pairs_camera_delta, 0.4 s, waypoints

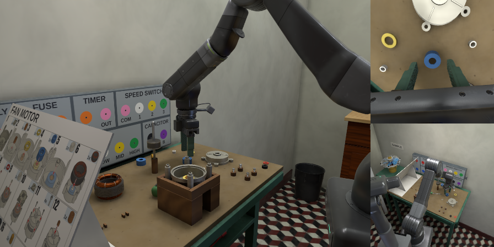R 7 96 929, 1 97 24, 34 22 -91, 54. Base. Camera 381, -1 -97 -24

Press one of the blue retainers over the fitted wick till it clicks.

position x=-1 y=+26 z=+6 | base forward=+0 left=+0 turn_left=+0.0
